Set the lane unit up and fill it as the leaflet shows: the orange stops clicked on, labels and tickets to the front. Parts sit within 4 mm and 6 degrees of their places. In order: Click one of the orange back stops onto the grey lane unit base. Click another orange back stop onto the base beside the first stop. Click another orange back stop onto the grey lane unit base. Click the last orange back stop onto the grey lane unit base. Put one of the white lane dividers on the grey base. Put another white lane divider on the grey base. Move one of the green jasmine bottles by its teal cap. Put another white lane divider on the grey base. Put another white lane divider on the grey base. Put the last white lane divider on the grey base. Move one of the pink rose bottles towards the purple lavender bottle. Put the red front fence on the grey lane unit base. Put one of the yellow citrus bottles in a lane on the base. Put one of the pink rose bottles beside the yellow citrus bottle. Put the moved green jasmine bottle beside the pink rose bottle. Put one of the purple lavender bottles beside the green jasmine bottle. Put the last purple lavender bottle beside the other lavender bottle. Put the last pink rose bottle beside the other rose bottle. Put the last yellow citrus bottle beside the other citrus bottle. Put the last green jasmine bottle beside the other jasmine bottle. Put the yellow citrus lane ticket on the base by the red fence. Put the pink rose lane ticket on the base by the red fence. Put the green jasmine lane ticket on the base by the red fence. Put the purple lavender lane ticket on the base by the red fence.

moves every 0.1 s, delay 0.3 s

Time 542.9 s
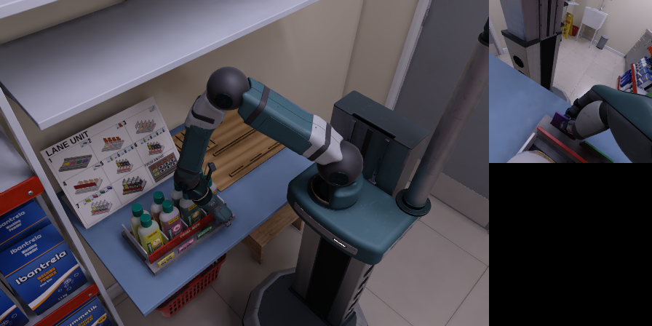C547 R481776449505592539570525433000t516541624i521553625m505552625e488640439

R499500503499500500500t499521491i499486494m500492496
R497501504499499501500t498517493i500488495m500493497
R496502504498497501500t499515494i501489496m500494497
R497502503498496502500t498514495i499491496m500494497
R497503501498496502500t498513495i498493497m500494497
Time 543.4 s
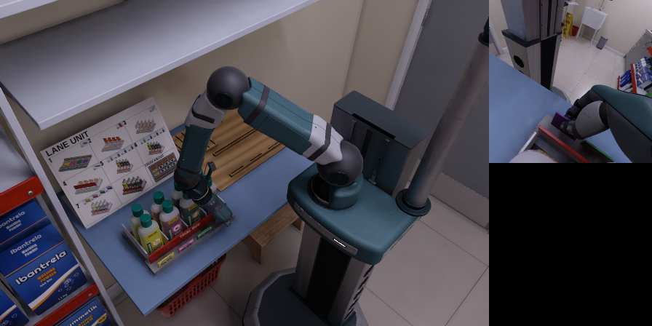C547 R480776450505592539570524433000t515540624i520553625m505552625e488640440

R498504501498496502500t498512495i499494497m500495497
R498504501498496501500t499512496
R499504502499497501500t499511497i500494498
Rm500495498
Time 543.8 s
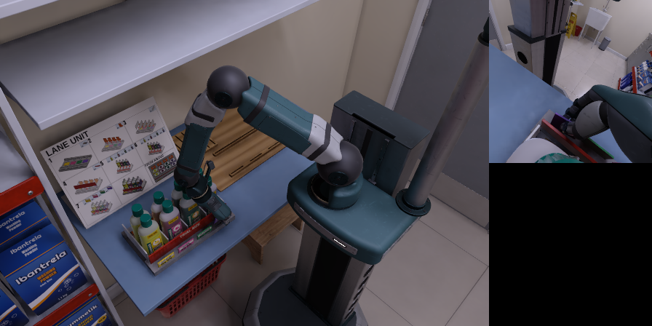C547 R479777451501593536572524436000t515539624i521553625m505553625e488640441

Rt498510496i499495498
R500502500500500500500
Rt499510496
hold
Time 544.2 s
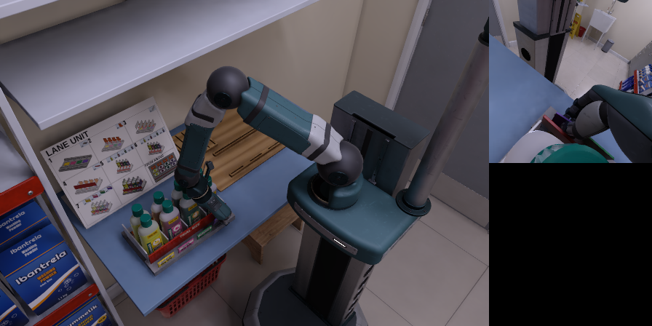C547 R478778451498594534575524438000t515539625i521553625m504553625e487641441

Rt499510497m500496498
hold
hold
R499498501t500521492i499489495m501492496
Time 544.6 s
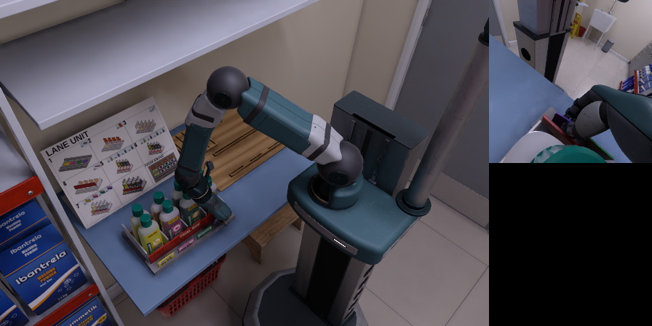C547 R478778451498594534575524438000t515539624i521553625m504553625e487641441

R499495501t503534483i498480490m501487493
R500492500t505541475i498474485m501484490
R501491500
Rt505541475
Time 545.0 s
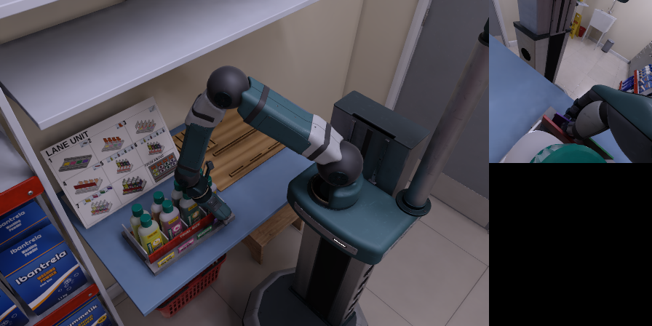C547 R478778451498594534575524438000t515539624i521553625m504553625e487641441

R500498500i497474485
hold
hold
hold
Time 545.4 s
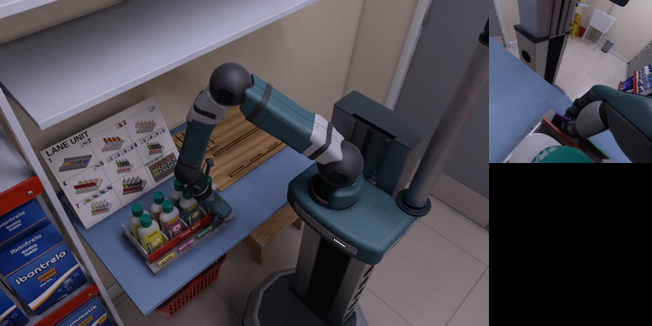C547 R478775451498594534575524438000t515540624i521553624m505553625e489638441

hold
hold
R511493498
R524486497
R538486498499501500500
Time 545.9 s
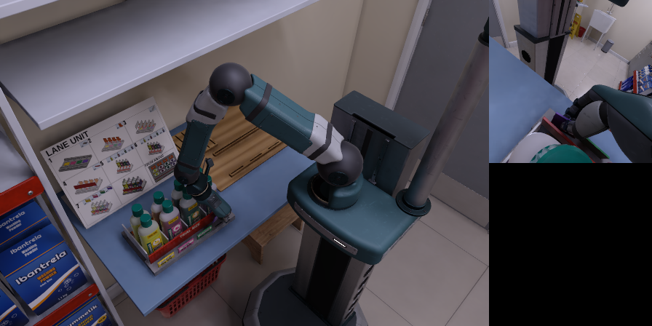C547 R478775451498594534575524438000t515540624i522552624m505553625e489638441

R542493500499502501500
R529498501
hold
R501500500
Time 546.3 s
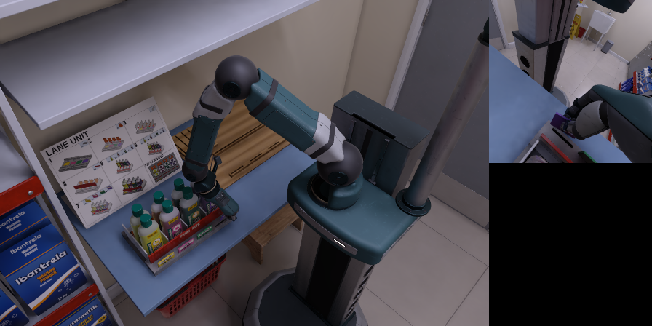C547 R487771451498594534574524438000t515540624i522552624m505553625e493633441

R500500500500500499500
hold
B501500500
B510500500
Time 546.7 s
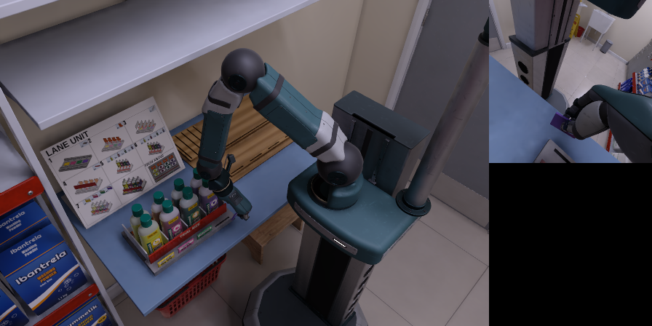C547 R494771451498594533573524436000t515540624i522552624m505553625e496630442

B525500500
B540500500
B547500500
Rt506540475m500483490 B544500500
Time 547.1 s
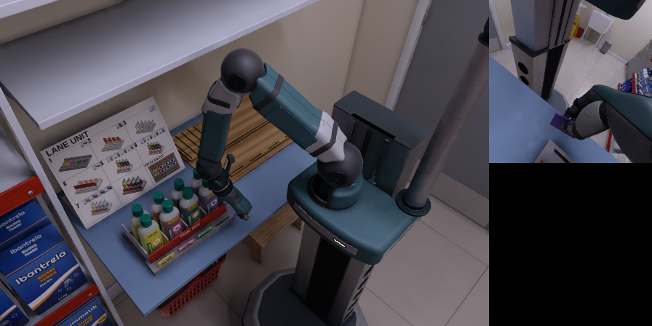C547 R494770450498594533573524436000t515540624i522552624m505553625e495630442

B532500500
B515500500
hold
hold
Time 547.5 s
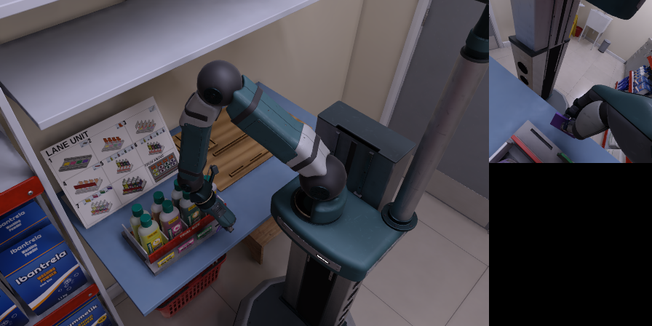C547 R480771438498594533573524436000t515540624i522552624m505553625e482630430

hold
R499500499
hold
hold
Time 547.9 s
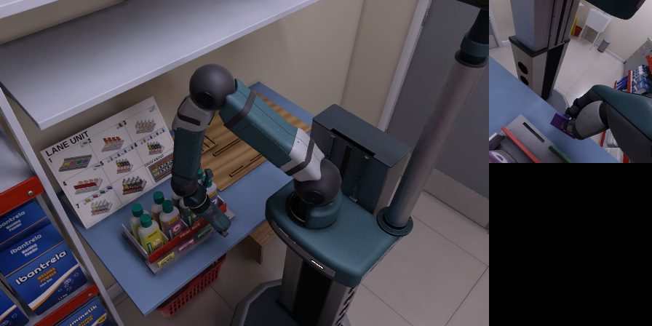C547 R478771436498594533573524436000t515541624i522553625m504553625e480630427

hold
hold
R504495506500503502500
R508492515500506503500
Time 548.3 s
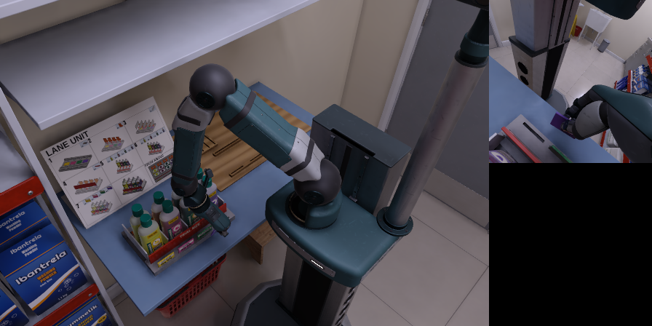C547 R478771436498594533573524436000t515541624i522553625m504553625e480630427

R508501525499509501500
R505515529499511499500
R502521522499508498500
R501518512499504499500
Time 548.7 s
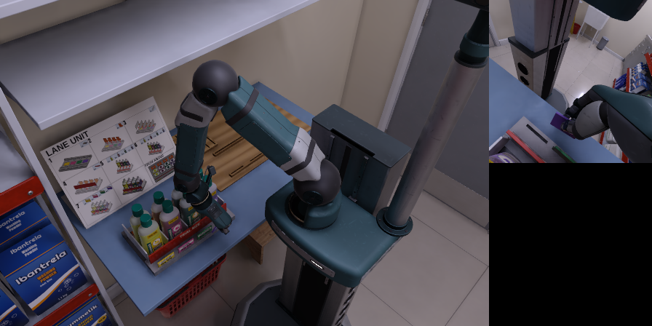C547 R480769438498594534570526434000t515541624i522553625m504553625e482628430

R501510503
hold
hold
hold
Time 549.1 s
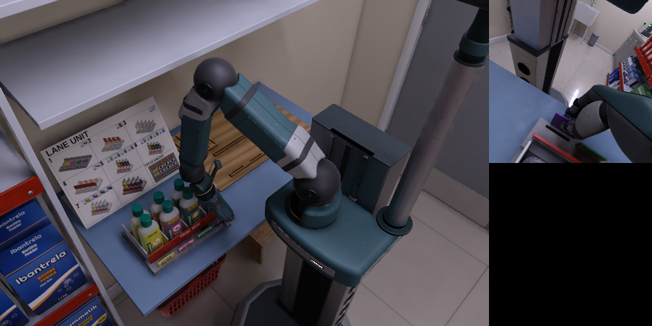C547 R481776448503595532563523426000t515541624i522553625m504553625e481635440

hold
hold
hold
R499500503500499501500
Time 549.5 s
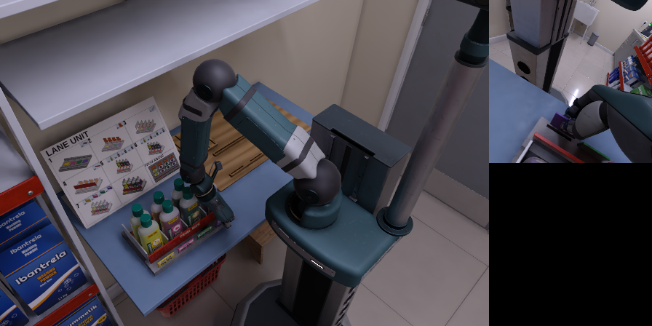C547 R482776448503595532563523426000t515541624i522553625m504553625e480636440

R499501505499498502500
R499502504
R499503501
R499503499
R500504499
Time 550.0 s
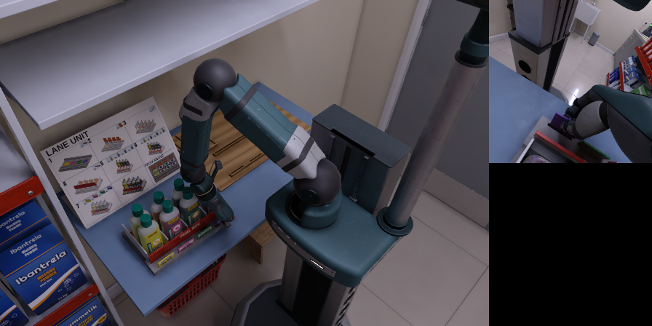C547 R481777449501595531563524426000t515541624i522553625m504553625e481635441

hold
hold
hold
hold
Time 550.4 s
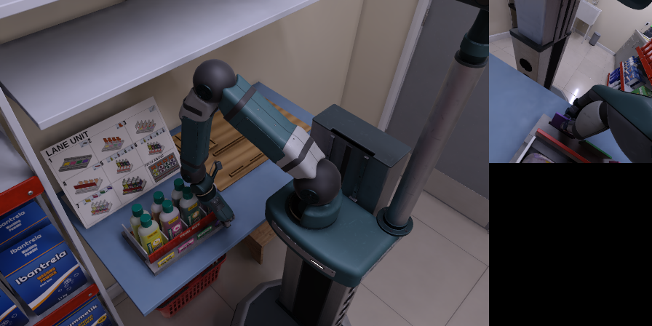C547 R481778449500595531564524427000t515541624i522553625m504553625e480637441

hold
R501500501500501500500t505535481i497478488m501485491
R502500502t503528486i498482491m501488493
R501500502t502521491i498487494m501490495
R499501502500499501500t502518493i499489496m500491496
R498503502500498502500t501516494i500491496m498492496
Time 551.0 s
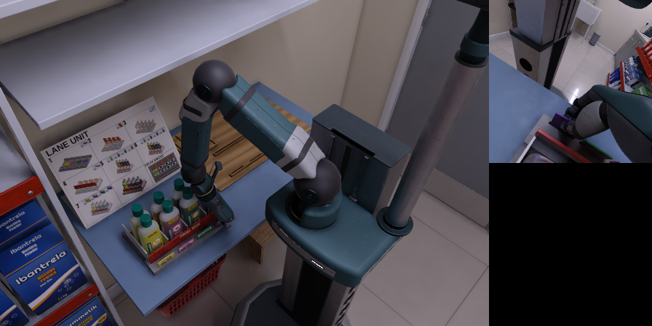C547 R481778449500595531563524426000t515540624i522553625m504553625e480637441

R498505501500498503500t501514495i500491497
R497507501500498503500t501513495i499492497m501493496
R496508502500498502500t500512496i499493498m501494497
R497509503500498502500t500511496
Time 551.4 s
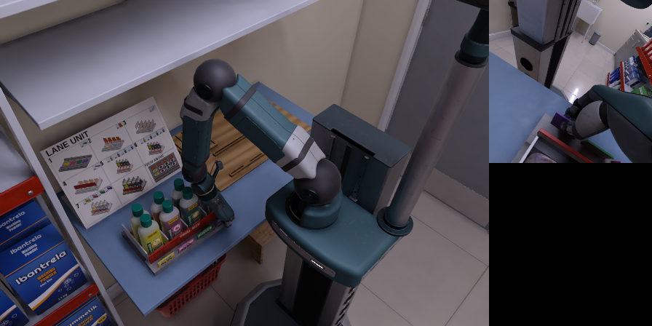C547 R481778450499595531564524427000t515540624i522553625m504553625e480637442

R497508503t500511497
R498506502t500510497i499493497m500495498
R498505502500500501500
hold
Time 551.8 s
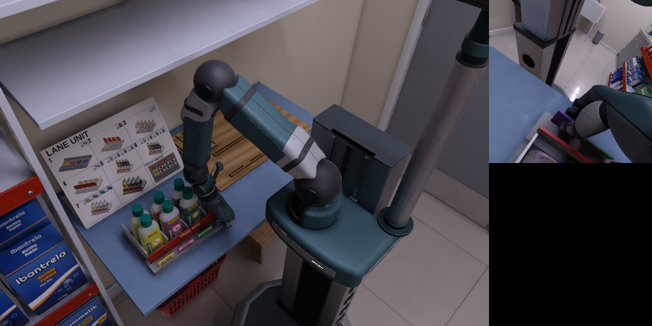C547 R481780450495595531565526429000t516539624i522554625m505552625e480637442

Ri499494498
hold
hold
R498500501t501521491i499487494m500492496
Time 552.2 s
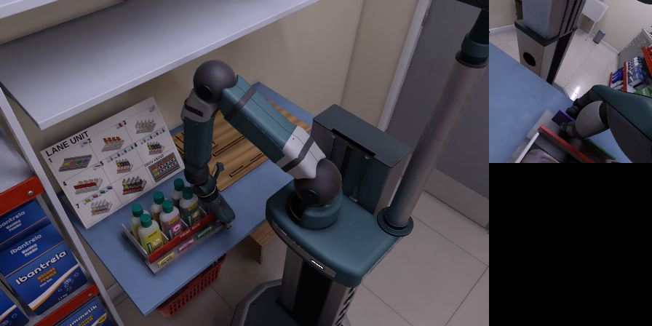C547 R481781450494595531565527429000t516539624i521553625m505552624e480638443

R498497501t503534482i498478489m500488494
R498495501t505542474i498473484m501485491
R500493500
R501495500m503485491
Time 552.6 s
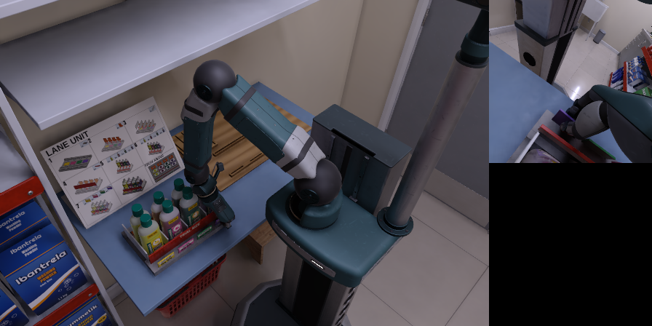C547 R480780450494595531565527429000t516539624i521553625m505552625e480637443

hold
Rt505541475i498473484
hold
hold
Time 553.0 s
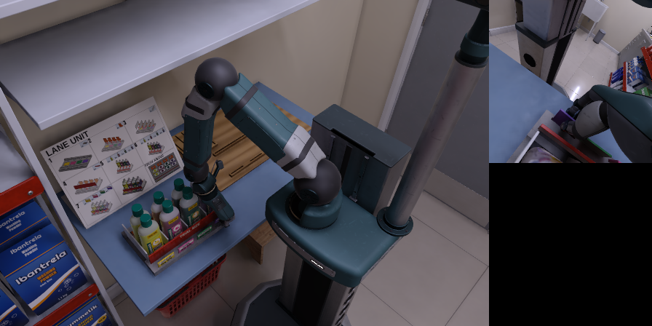C547 R480778450494595531565527429000t515540624i521553625m503551624e481636442

hold
hold
R501501498499495502500
R503503496498492504500
R503504496499493503500
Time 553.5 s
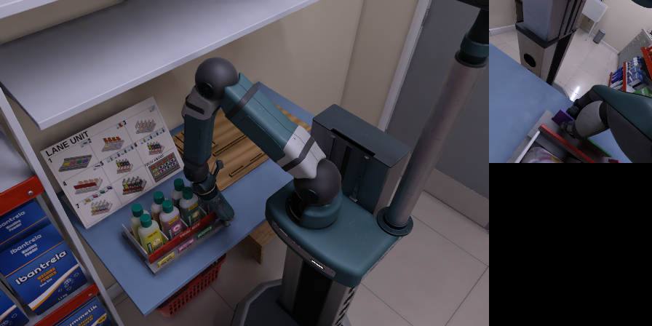C547 R480778450494595531565527429000t515540624i521553625m504552624e481636442

R502504498
R500504500
R500504501
hold
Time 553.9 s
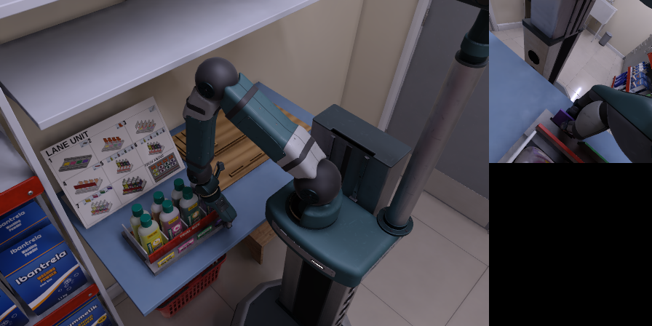C547 R481780449488595529570529434000t515540624i521553625m504552624e481635442

R500501500
hold
hold
hold
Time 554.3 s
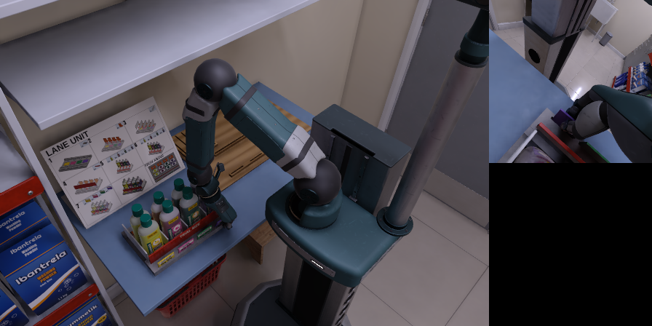C547 R481781449488595529570529434000t515540624i521553625m504552624e480637442

R502500501500501500500t503535480i498477487m501487493
R502500502t502529486i499481491m501490495
R501500502t500522490i499486493m500492496
R500501502t499519492i499488494m498494497
R499503501500499501500t499516494i500489495
R499504501t499514495i499490497m500494498
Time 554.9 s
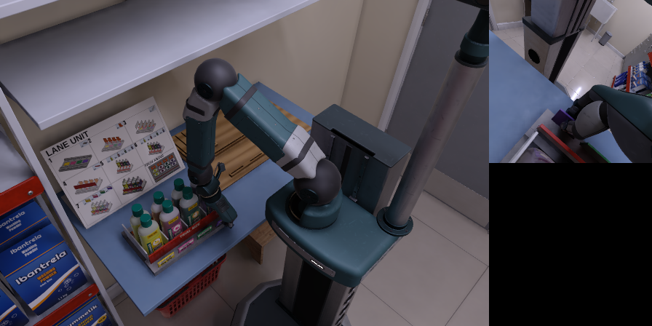C547 R481781450488595529569529434000t516540624i520553625m506552625e480637443

R498505501500498501500t499513496i499491497m500495498
R498505501t499513496i499492497
R498506501500499501500t499513496i500493497m500496498
R498506501500499501500t499513495i500495498m500497499
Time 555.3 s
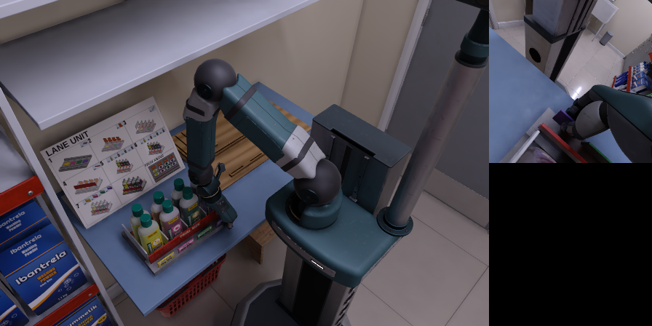C547 R481782450487595528569529434000t515539624i521553625m505552625e480637443

Rm500498499
Ri500497499m500499500
Rt502514496i500496499m500498500
hold
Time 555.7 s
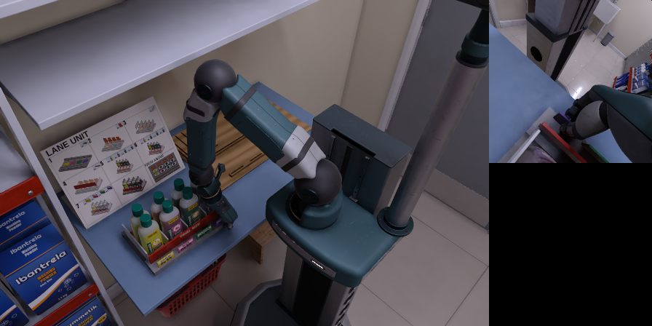C547 R481782450486595528570529435000t515537625i521551624m504550624e480638444

hold
Rt499500500i499503500m500503500
Rm501503500
hold
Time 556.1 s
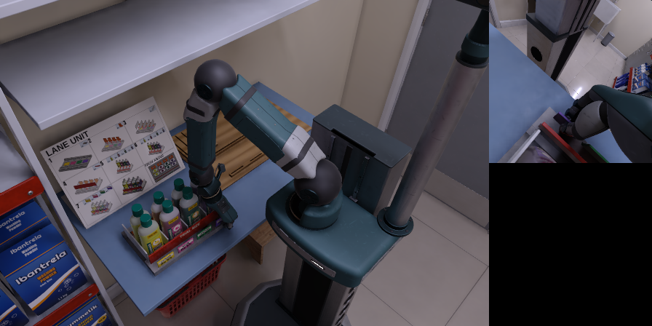C547 R481782450486595528570529435000t515536625i521550624m504550624e480638444

Rt500502499i499503500m501503500
Rm500503500
Ri500503500
Rm499503500
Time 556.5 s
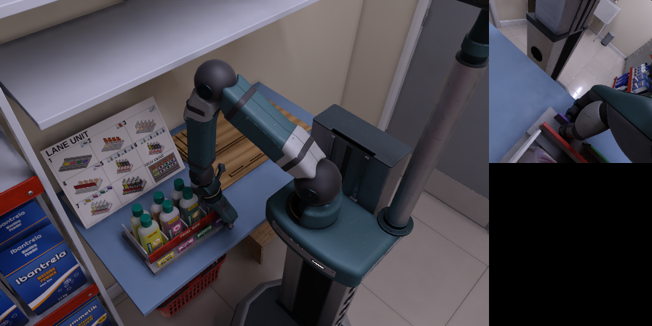C547 R481783450486595528570529435001t515534626i520551623m505551623e480638444

Rm499504501
Ri501504501m499504502
Ri501505502m499505503
Ri501506502m500506503
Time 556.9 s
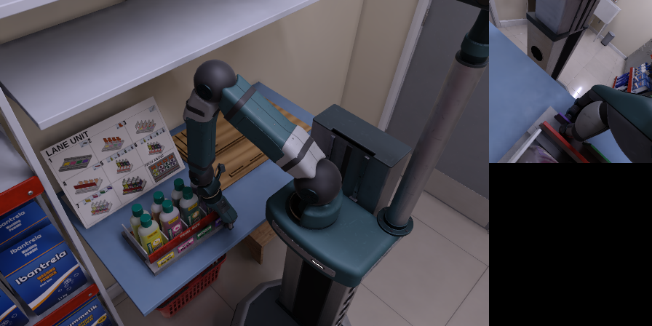C547 R481783450486595528570529435002t515535625i520552622m505552621e480638444

Ri501506502
Ri502520505m501520506
Rt500501500i502522505m502521507
R500502499i502523505m502522507
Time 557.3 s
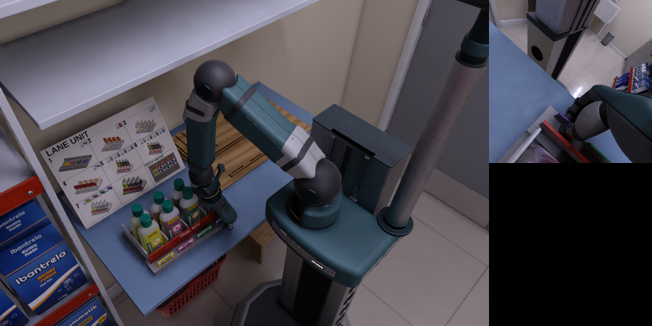C547 R480783450486595528570530435003t515535625i521553622m504553621e480638444

R501492498500500500500i501523504m502523506
R502479496i500523503m500523506
R503459493500499500500i499506500m498510501
R507445491500498500500i499496499m498496498
